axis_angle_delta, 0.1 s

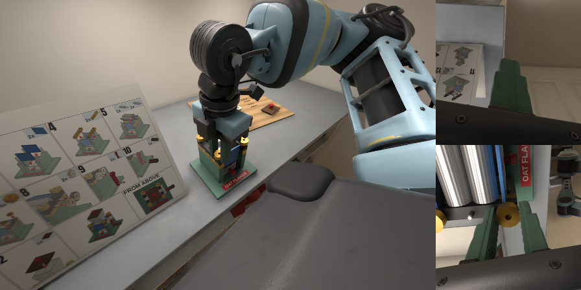R 366 -215 129, 0 0 -100, -100 -5 0, 24. L 374 362 247, 0 0 -100, 26 97 0, 0. Base. Head -42 44. Camera 191 -55 386, 54 -48 -69, -67 -75 0

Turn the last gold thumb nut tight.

right position: 0.1 -0.1 0.1; rotation: -0.71 -0.58 -0.40 0.5; gripper: 0.0
left position: 0.0 0.0 0.0; gripper: 0.0
base: 0.0 0.0 0.0
